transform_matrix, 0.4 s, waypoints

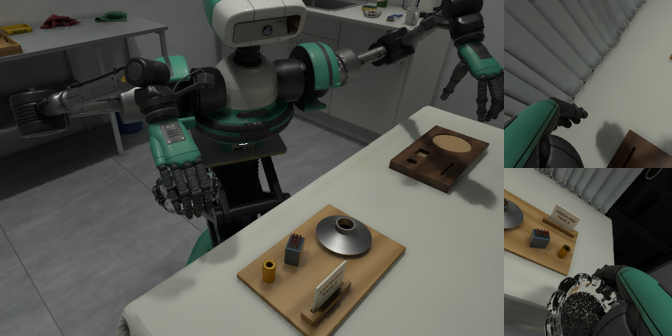R 439 -234 1032, 0 1 -100, 98 19 0, 96, tips 15 -17 120, 21 115 119, 4 108 125, -12 110 120, -28 103 103. L 417 416 1099, -1 0 -100, -100 0 1, 96, tips 15 12 123, 21 -106 124, 4 -106 125, -13 -107 122, -28 -104 102. Base. Camera 980 -303 1448, -78 28 -57, 33 94 1
right matrix: -0.191 0.982 -0.001 0.439 0.981 0.191 0.010 -0.234 0.010 0.001 -1.000 1.032; gripper: 0.096; thumb: 0.015 -0.017 0.120; index: 0.021 0.115 0.119; middle: 0.004 0.108 0.125; ring: -0.012 0.110 0.120; little: -0.028 0.103 0.103
left matrix: -0.001 -1.000 -0.006 0.417 -1.000 0.001 0.003 0.416 -0.003 0.006 -1.000 1.099; gripper: 0.096; thumb: 0.015 0.012 0.123; index: 0.021 -0.106 0.124; middle: 0.004 -0.106 0.125; ring: -0.013 -0.107 0.122; little: -0.028 -0.104 0.102
base: 0.000 0.000 0.000

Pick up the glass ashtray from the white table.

right matrix: -0.191 0.982 0.000 0.436 0.981 0.191 0.009 -0.250 0.009 0.002 -1.000 1.027; thumb: 0.012 0.002 0.125; index: 0.020 0.099 0.124; middle: 0.004 0.099 0.126; ring: -0.011 0.103 0.122; little: -0.028 0.105 0.102
left matrix: 0.000 -1.000 -0.001 0.417 -1.000 0.000 0.000 0.416 0.000 0.001 -1.000 1.099
